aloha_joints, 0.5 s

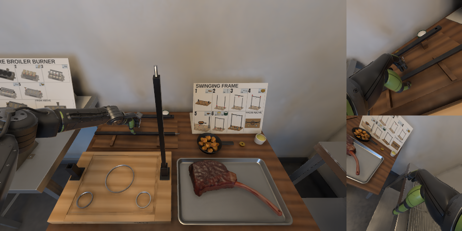R joints 74 139 -86 114 116 -44 -29, 181 -580 1030, 0 0 -100, 100 -9 0, 96, tips 15 -12 123, 21 106 124, 4 106 125, -13 107 122, -28 104 102. L joints 85 32 -121 68 66 -27 62, 637 208 836, -1 -11 -99, -100 1 1, 38, tips 15 -20 124, 24 -73 125, 7 -73 125, -10 -40 66, -22 -39 59. Torso joints 459. Base. Head 0 43. Camera 104 -1 1433, 73 0 -68, 0 -100 0
[1.491, 0.551, -2.115, 1.182, 1.156, -0.479, 1.089, 0.39, 0.015, -0.020, 0.124, 0.024, -0.073, 0.125, 0.007, -0.073, 0.125, -0.010, -0.040, 0.066, -0.022, -0.039, 0.059, 1.284, 2.425, -1.509, 1.988, 2.024, -0.774, -0.505, 1.00, 0.015, -0.012, 0.123, 0.021, 0.106, 0.124, 0.004, 0.106, 0.125, -0.013, 0.107, 0.122, -0.028, 0.104, 0.102, 0.459, 0.000, 0.000, 0.000, 0.002, 0.751]

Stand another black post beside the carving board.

[1.447, 0.440, -2.143, 0.997, 1.176, -0.505, 1.007, 0.39, 0.015, -0.021, 0.124, 0.024, -0.074, 0.125, 0.007, -0.073, 0.125, -0.010, -0.040, 0.066, -0.021, -0.039, 0.059, 1.282, 2.427, -1.501, 1.988, 2.028, -0.779, -0.504, 1.00, 0.015, -0.012, 0.123, 0.021, 0.106, 0.124, 0.004, 0.106, 0.125, -0.013, 0.107, 0.122, -0.028, 0.104, 0.102, 0.457, 0.000, 0.000, 0.000, 0.001, 0.752]
